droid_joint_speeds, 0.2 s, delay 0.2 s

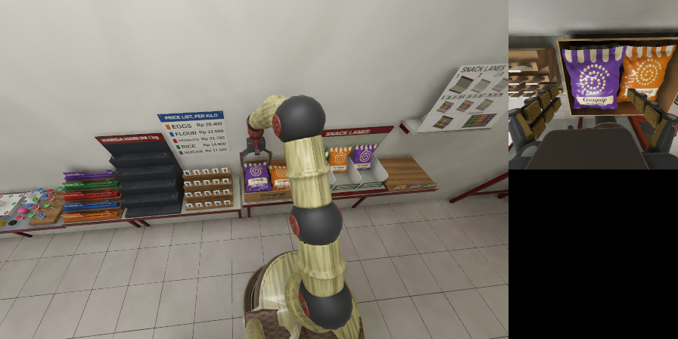R joints -10 42 -5 94 2 55 8, 647 115 1032, -12 0 -99, 2 -100 0, 132. Torso joints 306. Base. Head -6 53. Camera 53 186 1789, 60 -6 -80, -10 -100 0

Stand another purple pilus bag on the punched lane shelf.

[0.01, 0.11, 0.10, 0.00, 0.02, -0.22, -0.03, 0.00, 0.000, 0.000, 0.000, 0.00, 0.00, 0.00]
